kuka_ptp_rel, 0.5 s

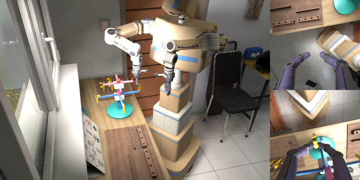R joints 87 29 -114 133 -71 -20 154, 238 -208 207, 0 3 -100, 79 61 2, 6, tips 0 -9 145, 0 14 146. L joints 114 11 -109 106 -70 18 -132, 356 120 349, 0 0 -100, -72 -69 0, 27, tips 0 22 146, 0 -22 147. Torso joints 607. Base. Camera 1419 688 1177, -65 -51 -57, -61 79 -1

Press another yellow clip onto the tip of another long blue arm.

R: PTP_REL {A1 0.74, A2 -0.77, A3 -0.02, A4 -0.26, A5 0.21, A6 0.80, A7 0.49}
R: GRIP(0.0)
L: GRIP(27.6)
